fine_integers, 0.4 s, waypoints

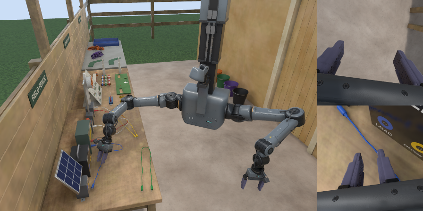R 597 -536 73, 54 -8 -84, -15 -99 0, 28. L 395 402 23, 14 -6 -99, 37 -92 11, 94. Base. Camera 1463 249 1127, -80 -34 -50, -39 92 0
59715,-53569,7270,29667,-2185,8719,2819,39460,40185,2327,29928,5883,1982,9400,0,0,0

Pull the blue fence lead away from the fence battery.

63930,-54404,3352,29226,-3705,8601,2819,39479,40189,2339,29927,5884,1986,9400,11,-14,-1
